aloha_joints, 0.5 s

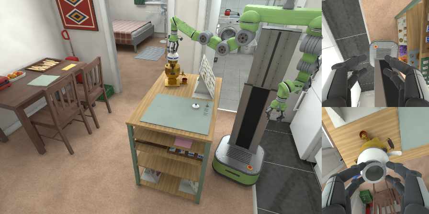R joints 95 51 44 18 125 144 29, 44 -800 1205, 3 -4 -100, 100 -1 3, 45, tips 18 -28 144, 18 33 146, -18 32 146, -18 -30 145. L joints -21 -26 -7 144 124 143 -125, 238 133 936, 0 0 -100, 0 -100 0, 40, tips 18 28 146, 18 -28 146, -18 -28 146, -18 28 146. Torso joints 839. Base. Camera 1540 20 1794, -68 -44 -58, -53 85 -2
[-0.366, -0.456, -0.122, 2.509, 2.169, 2.491, -2.180, 0.32, 0.018, 0.028, 0.146, 0.018, -0.028, 0.146, -0.018, -0.028, 0.146, -0.018, 0.028, 0.146, 1.657, 0.894, 0.774, 0.308, 2.179, 2.519, 0.512, 0.35, 0.018, -0.028, 0.144, 0.018, 0.033, 0.146, -0.018, 0.032, 0.146, -0.018, -0.030, 0.145, 0.839, 0.000, 0.000, 0.000]

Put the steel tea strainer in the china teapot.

[-0.373, -0.457, -0.120, 2.511, 2.163, 2.497, -2.178, 0.32, 0.018, 0.028, 0.146, 0.018, -0.027, 0.146, -0.018, -0.027, 0.146, -0.018, 0.027, 0.146, 1.662, 0.889, 0.752, 0.321, 2.199, 2.504, 0.520, 0.48, 0.018, -0.038, 0.147, 0.018, 0.037, 0.146, -0.018, 0.037, 0.146, -0.018, -0.045, 0.147, 0.838, 0.000, 0.000, 0.000]
